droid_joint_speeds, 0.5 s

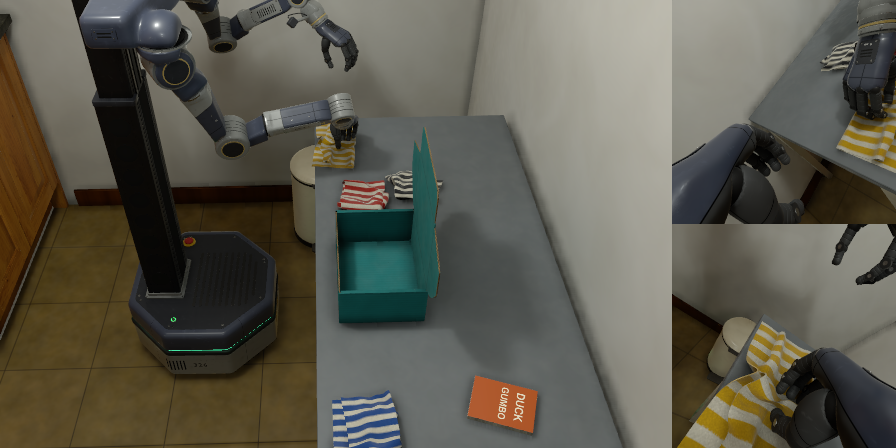R joints -30 29 22 70 27 -87 -75, 478 29 814, 1 3 -100, 8 100 3, 19, tips 16 35 122, 21 67 124, 4 69 124, -13 67 121, -28 69 109. L joints 74 36 -67 106 54 -75 -21, 482 253 943, 12 -7 -99, -86 49 -14, 42, tips 15 -18 124, 21 -76 125, 4 -76 125, -13 -76 122, -28 -78 110. Torso joints 611. Base. Camera 455 -1609 2044, 1 72 -69, 100 -1 0

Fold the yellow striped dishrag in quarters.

[0.00, 0.00, 0.00, 0.00, 0.00, 0.01, -0.01, 0.93, 0.000, 0.006, 0.001, 0.000, -0.007, 0.000, 0.000, -0.010, 0.000, 0.000, -0.008, 0.000, 0.000, -0.007, 0.000, 0.00, 0.00, 0.00, 0.00, 0.00, 0.00, 0.00, 0.56, 0.000, 0.000, 0.000, 0.000, 0.000, 0.000, 0.000, 0.000, 0.000, 0.000, 0.000, 0.000, 0.000, 0.000, 0.000, 0.000, 0.000, 0.000, 0.000]
